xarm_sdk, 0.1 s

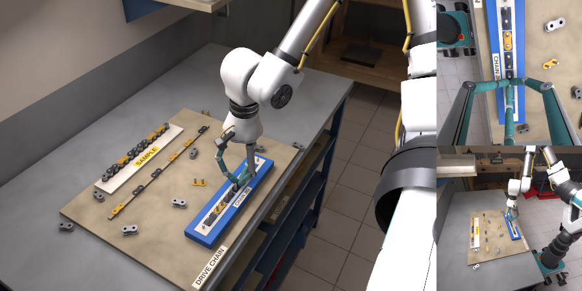R 411 -224 52, 3 2 -100, 84 -55 2, 2, tips 0 -6 199, 6 4 200, -8 5 199. Base. Camera 104 314 694, 43 -63 -65, -84 -54 -3
arm.set_servo_cartesian([410.7, -224.1, 52.4, 179.1, -1.6, 56.9])
arm.set_gripper_position(10)
arm.move_thumb(0.0, -5.9, 199.2)
arm.move_index(6.1, 4.2, 200.0)
arm.move_middle(-7.6, 4.6, 199.3)
base.move(0.0, 0.0, 0.0)

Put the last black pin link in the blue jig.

arm.set_servo_cartesian([409.9, -224.2, 51.3, 179.2, -1.6, 56.9])
arm.set_gripper_position(14)
arm.move_thumb(0.0, -6.9, 199.2)
arm.move_index(7.3, 4.3, 200.0)
arm.move_middle(-8.7, 4.7, 199.3)
base.move(-0.1, 0.0, 0.0)
